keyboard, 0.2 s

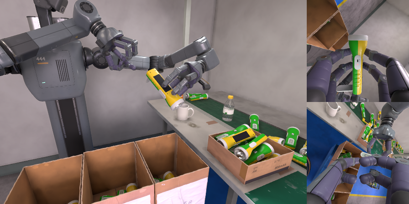R -88 84 671, 66 75 -8, 60 -59 -55, 0, tips 0 0 176, 22 13 130, -22 14 130, -22 -13 130. L 53 158 552, -70 34 -62, 20 -74 -64, 29, tips 23 23 175, 22 -25 175, -22 -21 175, -22 20 176. Camera 481, 0 34 94, 100 1 0

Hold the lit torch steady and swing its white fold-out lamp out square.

R> a13 r15 w2 L> d18 f24 w24 k3 e4 l9 x15
